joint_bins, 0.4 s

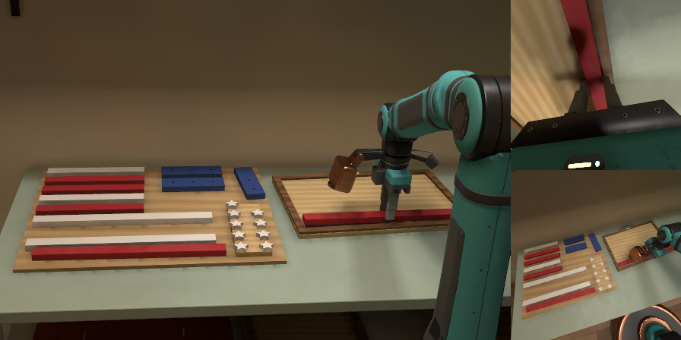R joints -13 -2 119 0 62 -98, 586 115 42, 1 0 -100, -94 -35 -1, 27. Camera -910 201 823, 89 14 -43, 17 -98 5

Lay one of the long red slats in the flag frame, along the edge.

127 128 130 124 126 132 45
